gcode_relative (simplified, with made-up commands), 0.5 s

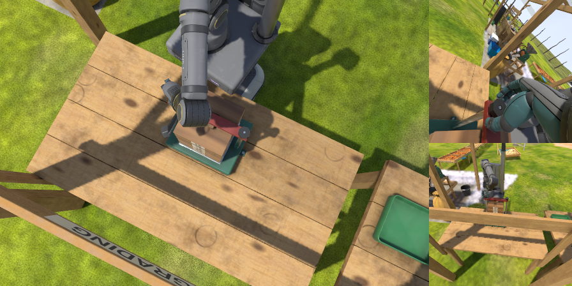R 348 90 349, 1 0 -100, -40 -92 -1, 44, tips 13 11 104, 18 67 105, 3 67 105. Base. Camera 501 324 1276, -13 -7 -99, -58 82 1

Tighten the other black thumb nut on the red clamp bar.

G91 G1 X-2.3 Y2.1 Z15.3 A0.0 B0.0 C0.0 S43.5
